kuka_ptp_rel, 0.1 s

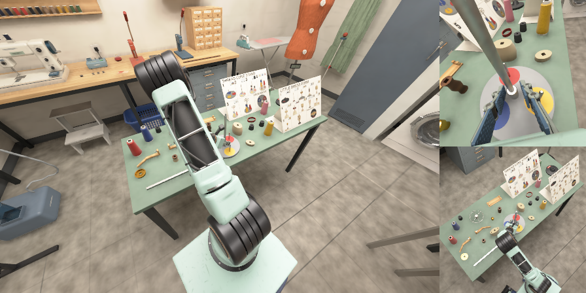R joints 1 47 -21 121 -116 26 -8, 469 -324 52, 23 -69 -69, -95 -32 1, 39. Torso joints 350. Base. Camera -17 87 705, 53 -41 -74, -61 -79 0

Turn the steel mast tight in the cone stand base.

PTP_REL {A1 3.45, A2 -0.81, A3 2.43, A4 1.99, A5 -8.71, A6 2.67, A7 3.30}
